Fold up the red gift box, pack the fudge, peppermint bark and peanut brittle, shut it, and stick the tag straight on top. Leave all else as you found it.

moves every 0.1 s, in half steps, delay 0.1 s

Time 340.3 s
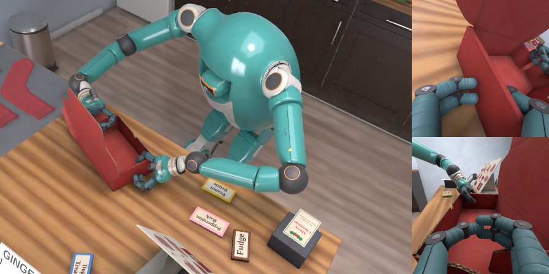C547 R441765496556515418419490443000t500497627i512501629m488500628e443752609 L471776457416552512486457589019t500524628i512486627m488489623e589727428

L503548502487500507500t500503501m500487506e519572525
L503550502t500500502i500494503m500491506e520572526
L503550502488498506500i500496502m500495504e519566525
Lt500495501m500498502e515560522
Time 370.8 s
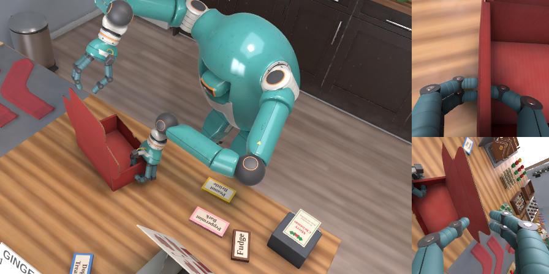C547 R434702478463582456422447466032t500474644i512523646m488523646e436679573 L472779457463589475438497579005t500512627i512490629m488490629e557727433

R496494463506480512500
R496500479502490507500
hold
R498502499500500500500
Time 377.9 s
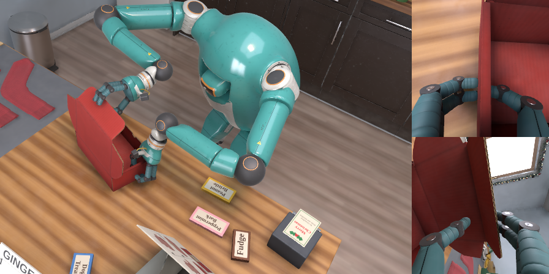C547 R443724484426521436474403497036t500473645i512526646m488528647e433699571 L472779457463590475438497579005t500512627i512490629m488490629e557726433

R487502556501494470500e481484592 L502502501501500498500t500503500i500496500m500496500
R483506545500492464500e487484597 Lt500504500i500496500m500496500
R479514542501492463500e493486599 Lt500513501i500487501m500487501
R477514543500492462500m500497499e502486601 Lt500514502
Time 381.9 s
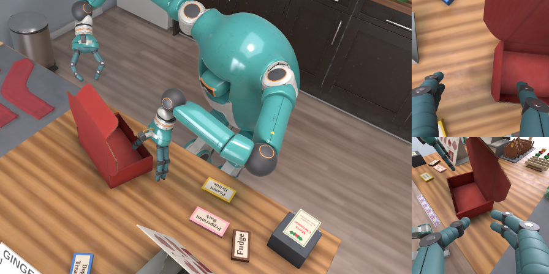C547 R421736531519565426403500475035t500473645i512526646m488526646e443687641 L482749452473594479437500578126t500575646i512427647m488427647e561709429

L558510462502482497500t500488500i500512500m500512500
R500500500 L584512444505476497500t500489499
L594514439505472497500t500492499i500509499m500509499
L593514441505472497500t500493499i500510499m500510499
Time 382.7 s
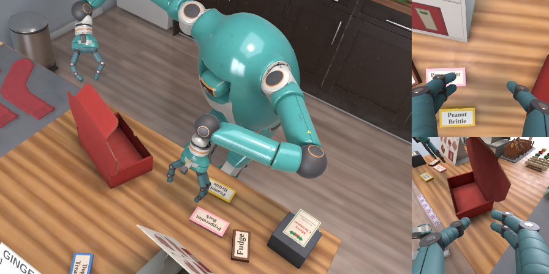C547 R420736531519564426403500475035t500473645i512526646m488526646e443687641 L516755430485596478414498551088t500556646i512451647m488451647e595704426

L591514439505472497500t500492500i500505500m500505500
L591516439505472497500t500492500m500503500
L591514439505472497500t500499500i500504500m500504500
L591514439505472497500t500488500i500514499m500514499
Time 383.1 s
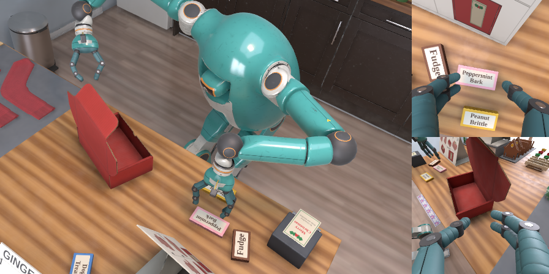C547 R420736531519564426403500475035t500473645i512526646m488526646e443687641 L536758417492598480405499532073t500547646i512457647m488457647e613694432

L591516439507472498500t500497500i500501500m500501500
L580514446505474497500t500496500i500502500m500502500
L566510455502480497500t500502500i500494500m500494500
L543506471501486498500
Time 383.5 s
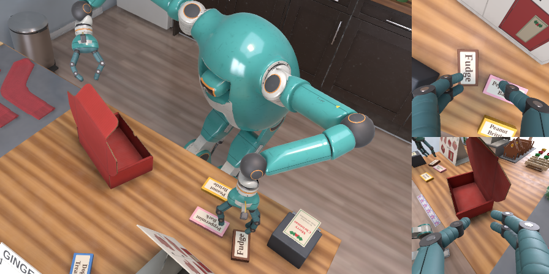C547 R420736531519564426403500475035t500473645i512526646m488526646e443687641 L555761405497598482401500513063t500542646i512462647m488462647e623683439

hold
L504502498
hold
hold
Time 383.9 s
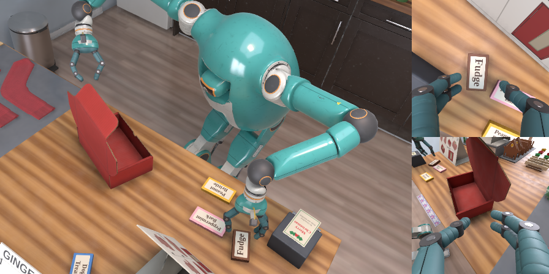C547 R420736531519565426403500475035t500473645i512526646m488526646e443687641 L559761402498598483400500508067t500543646i512459646m488459646e624680441

L503520492
L508540483500502500500
L509552482
L506552487
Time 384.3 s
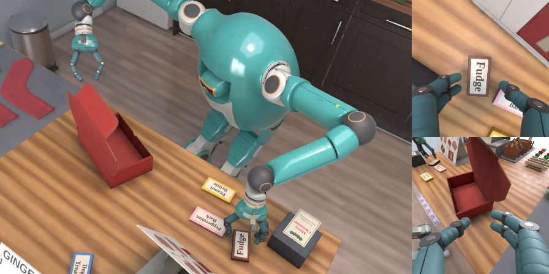C547 R420736531519565426403500475035t500473645i512526646m488526646e443687641 L560767400498598483400500509067t500543646i512459646m488458646e624682440

L502554494
L501550498500500500500
L500530500
L500510500
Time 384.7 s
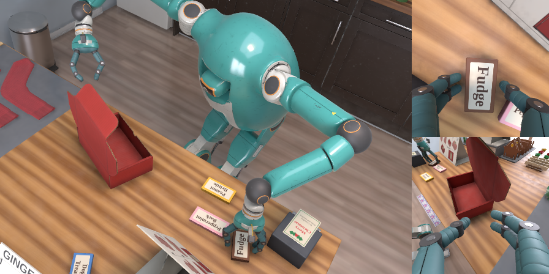C547 R420736531519565426403500475035t500473645i512526646m488526646e443687641 L560777399499599483400500510067t500543646i512459646m488458646e622687437

hold
hold
Lt500495500i500505500m500505501
hold
Lt500495500i500505500m500505501
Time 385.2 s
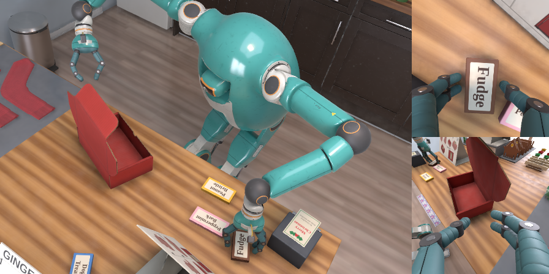C547 R420736531519564426403500475035t500473645i512526646m488526646e443687641 L560777399499598483400501510066t500542646i512459646m488459646e622688437

Lt500495500i500505500m500505501
Lt500495500i500505500m500505501
Lt500500499i500505501m500501501
Li500505500
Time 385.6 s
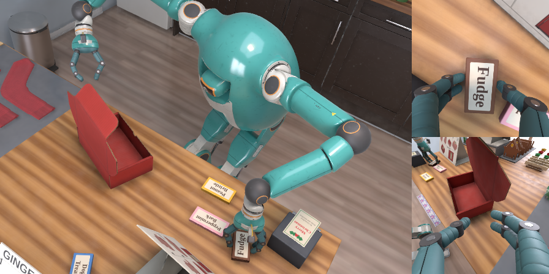C547 R420736531519564426403500475035t500473645i512526646m488526646e443687641 L561777399500598483400501510057t500536646i512465646m488460646e622688437

Lt500496499i500502499m500503500
Lt500491499i500504499m500506500
Lt500486498i500506498m500510499
L497480500i500509499
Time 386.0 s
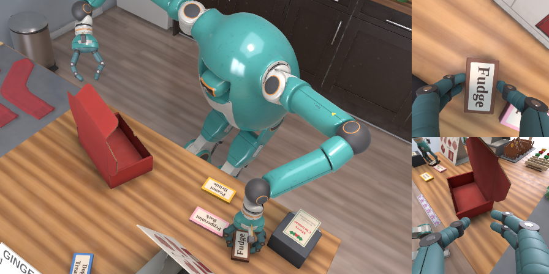C547 R420736531519564426403500475035t500473645i512526646m488526646e443687641 L561777399500598483400501510055t500535645i512467646m488459646e622688437

L496436502i500511498m500511499
L483410512500504503500t500490498i500514498m500507500
L460418535499512502500
L436444552500518500500
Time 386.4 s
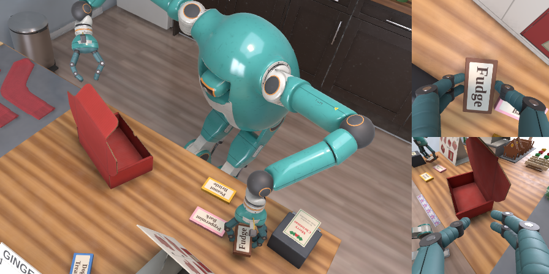C547 R420736531519565426403500475035t500473645i512526646m488526646e443687641 L559767400498599483401500511049t500532645i512467646m488465646e623683439

L422470563500522500500
L417488567500524500500e462542468
L416492568499524502500
L416490568499524502500
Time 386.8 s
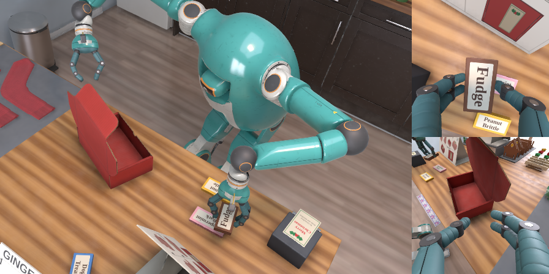C547 R420736531519565426403500475035t500473645i512526646m488526646e443687641 L543759413496598483403500526049t500533645i512467647m488466646e618689435

L417494570500524500500
L417494567500524500500
L414494570499526502500
L416492568499524502500
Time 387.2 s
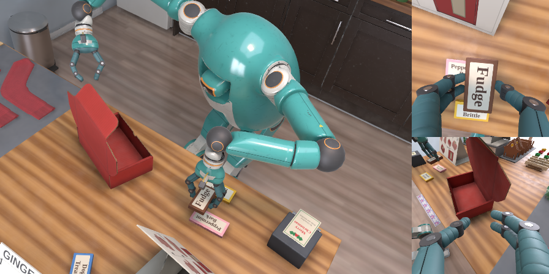C547 R420736531519565426403500476035t500473645i512526646m488526646e443687641 L525757427492598484410500543049t500533645i512467647m488466646e603700428

L418492568499524502500
L418494568499524502500
L416494568499524502500
L416492568500524500500
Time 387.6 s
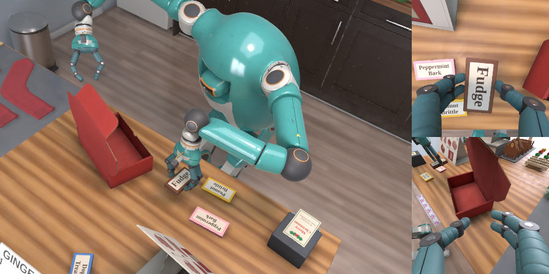C547 R420736531519565426403500476035t500473645i512526646m488526646e443687641 L506756442488598484419500558049t500533645i512467647m488466646e582709425

L417492567500524500500
L417494570500524503500
L419494571500524503500
L422494573499522502500
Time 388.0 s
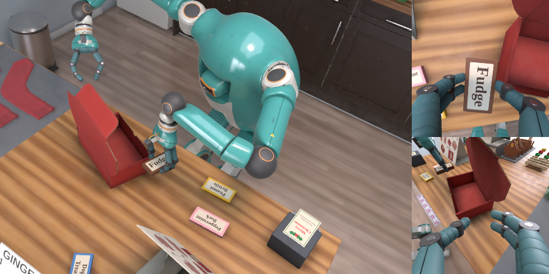C547 R420736531519565426403500476035t500473645i512526646m488526646e443687641 L488754457485598486431500572049t500533645i512467647m488466646e560712429

L424496580499520502500
L429500584500514500500
L433500585
L441500575
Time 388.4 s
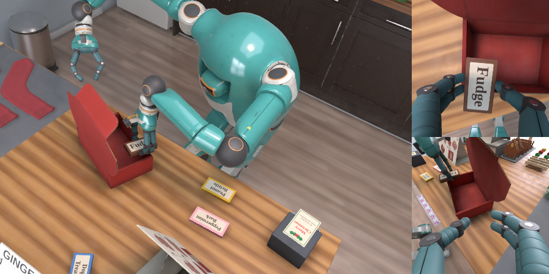C547 R420736531519565426403500476035t500473645i512526646m488526646e443687641 L471754474484598488442500581049t500533645i512467647m488466646e540713439

L452500561
L471500541
L488500519
hold
